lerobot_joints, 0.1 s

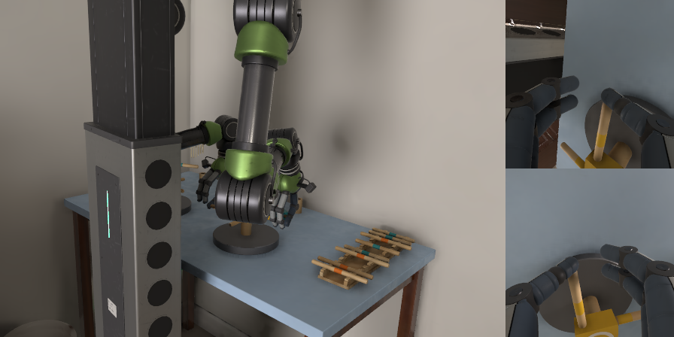R joints -34 -25 129 -11 -76 -158, 290 -92 97, -18 -4 -98, -96 -21 18, 23, tips 0 -21 145, 12 20 146, -12 20 146. L joints -13 -25 128 0 -103 -154, 203 155 105, -63 -14 -76, 74 17 -65, 24, tips 0 21 146, 12 -20 146, -12 -20 147. Torso joints 678. Base. Camera -593 -967 582, 63 73 -26, 76 -65 4
{"right_j1.pos": -34.1, "right_j2.pos": -24.7, "right_j3.pos": 128.6, "right_j4.pos": -11.0, "right_j5.pos": -76.3, "right_j6.pos": -158.4, "right_grip.pos": 18, "right_thumb_x.pos": 0.0, "right_thumb_y.pos": -20.8, "right_thumb_z.pos": 145.2, "right_index_x.pos": 11.5, "right_index_y.pos": 19.6, "right_index_z.pos": 146.4, "right_middle_x.pos": -11.5, "right_middle_y.pos": 19.7, "right_middle_z.pos": 146.4, "left_j1.pos": -12.9, "left_j2.pos": -25.2, "left_j3.pos": 127.5, "left_j4.pos": -0.3, "left_j5.pos": -102.8, "left_j6.pos": -154.4, "left_grip.pos": 19, "left_thumb_x.pos": 0.0, "left_thumb_y.pos": 21.1, "left_thumb_z.pos": 145.7, "left_index_x.pos": 11.5, "left_index_y.pos": -19.6, "left_index_z.pos": 146.4, "left_middle_x.pos": -11.5, "left_middle_y.pos": -19.9, "left_middle_z.pos": 146.8, "t1.pos": 678.4, "forward.pos": 0.0, "left.pos": 0.0, "turn_left.pos": 0.0}

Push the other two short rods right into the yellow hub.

{"right_j1.pos": -36.4, "right_j2.pos": -24.2, "right_j3.pos": 128.2, "right_j4.pos": -11.7, "right_j5.pos": -76.7, "right_j6.pos": -156.4, "right_grip.pos": 19, "right_thumb_x.pos": 0.0, "right_thumb_y.pos": -21.8, "right_thumb_z.pos": 146.2, "right_index_x.pos": 11.5, "right_index_y.pos": 19.7, "right_index_z.pos": 146.4, "right_middle_x.pos": -11.5, "right_middle_y.pos": 19.8, "right_middle_z.pos": 146.4, "left_j1.pos": -15.2, "left_j2.pos": -24.5, "left_j3.pos": 127.1, "left_j4.pos": 0.1, "left_j5.pos": -102.8, "left_j6.pos": -152.2, "left_grip.pos": 19, "left_thumb_x.pos": 0.0, "left_thumb_y.pos": 21.0, "left_thumb_z.pos": 145.7, "left_index_x.pos": 11.5, "left_index_y.pos": -19.1, "left_index_z.pos": 146.7, "left_middle_x.pos": -11.5, "left_middle_y.pos": -19.8, "left_middle_z.pos": 146.8, "t1.pos": 678.4, "forward.pos": 0.1, "left.pos": -0.2, "turn_left.pos": 0.0}
